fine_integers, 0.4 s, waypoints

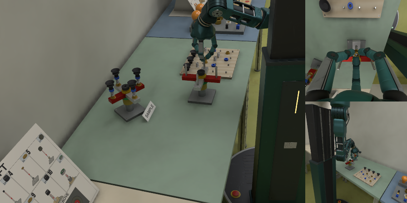R 50 324 161, 0 0 -100, -67 -74 0, 12, tips 0 -13 152, 13 7 152, -13 7 152. Base. Camera -1213 316 877, 79 15 -59, 10 -99 -12
5042,32404,16146,-29274,11340,72,1153,0,-1297,15209,1261,728,15229,-1270,733,15190,0,0,0

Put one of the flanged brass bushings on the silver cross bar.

5032,32407,13087,-29268,11338,81,0,0,-789,15048,647,420,14956,-645,376,14897,-3,0,0
